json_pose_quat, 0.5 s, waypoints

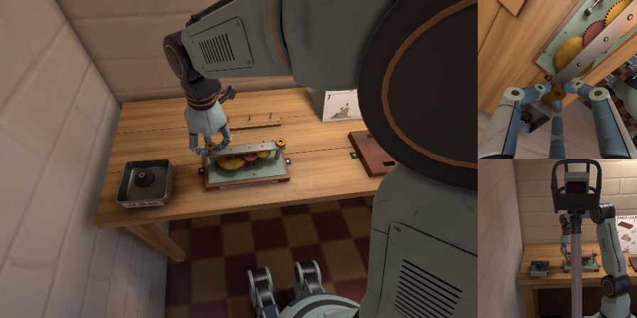R 401 228 126, 0 1 -100, -98 -22 0, 23, tips 0 -20 147, 17 10 146, -16 9 147. Base. Camera 52 200 575, 55 -8 -83, -14 -99 0
{"arm": {"position": [0.401, 0.228, 0.126], "rotation": [0.002, -0.780, 0.626, 0.001], "gripper": 0.023, "thumb": [0.000, -0.020, 0.147], "index": [0.017, 0.010, 0.146], "middle": [-0.016, 0.009, 0.147]}, "base": [0.000, 0.000, 0.000]}

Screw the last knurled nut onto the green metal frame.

{"arm": {"position": [0.401, 0.228, 0.116], "rotation": [0.003, -0.778, 0.628, 0.001], "gripper": 0.008, "thumb": [0.000, -0.011, 0.143], "index": [0.009, 0.005, 0.142], "middle": [-0.007, 0.002, 0.142]}}
